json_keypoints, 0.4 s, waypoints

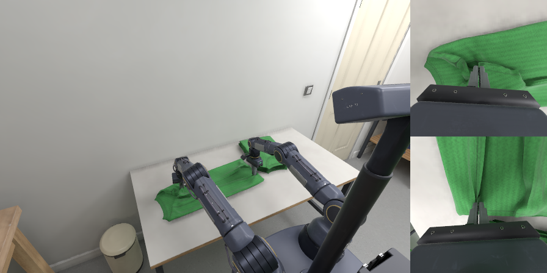R 642 -251 35, -17 0 -99, 98 8 -17, 2. L 707 235 61, 22 0 -97, -19 -98 -5, 3. Base. Camera -183 475 1016, 76 -34 -55, -41 -91 -1
{"right": {"points": [662.5, -250.9, 153.2, 631.0, -252.0, 36.8, 653.1, -250.2, 33.0]}, "left": {"points": [680.0, 234.4, 177.7, 704.7, 223.9, 60.2, 708.9, 246.0, 61.3]}, "base": [0.0, 0.0, 0.000]}

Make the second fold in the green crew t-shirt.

{"right": {"points": [662.4, -250.8, 153.2, 632.1, -251.9, 36.7, 651.7, -250.2, 33.3]}, "left": {"points": [686.8, 234.9, 175.9, 718.4, 224.9, 60.1, 722.5, 244.5, 61.3]}, "base": [-0.2, 0.0, 0.000]}
